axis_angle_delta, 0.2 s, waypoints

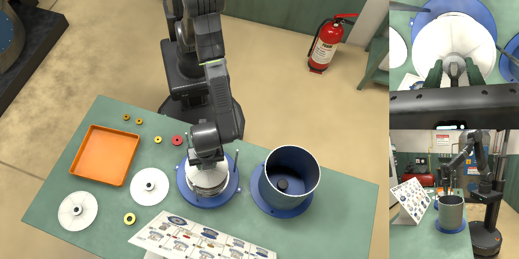R 540 -56 149, 0 0 -100, 6 100 0, 39. Base. Camera 917 -111 1170, -45 4 -89, 20 98 -6

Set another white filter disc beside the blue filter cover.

position: 0.0 0.0 0.6; gripper: 2.3
base: 0.0 0.0 0.0
